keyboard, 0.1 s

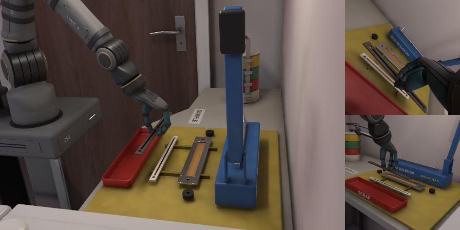R -70 384 828, -11 99 3, 96 11 -25, 12, tips 13 27 105, 18 52 105, 3 51 106. Base. Camera 491, -3 39 92, 100 7 0

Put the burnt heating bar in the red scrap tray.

> a16 f8 w4 x12
